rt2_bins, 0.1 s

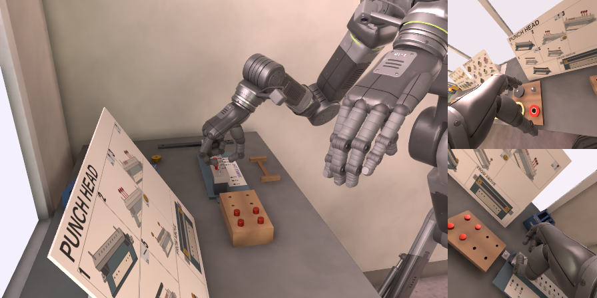R 375 -350 94, 0 0 -100, 97 -23 0, 13, tips 18 27 107, 18 67 108, 6 43 71, -10 41 61, -21 39 56. L 413 25 258, 0 0 -100, -100 0 0, 96, tips 15 12 123, 21 -106 124, 4 -106 125, -13 -107 122, -28 -104 102. Base. Camera 810 281 462, -53 -75 -40, -82 58 -1

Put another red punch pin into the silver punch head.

0 135 145 128 128 128 138 218 128 128 128 128 128 128 128 128 129 128 128 128 128 128 128 128 128 128 128 128 128 0 128 128 128 128 128 128 128 128 128 128 128 128 128 128 128 128 128 128
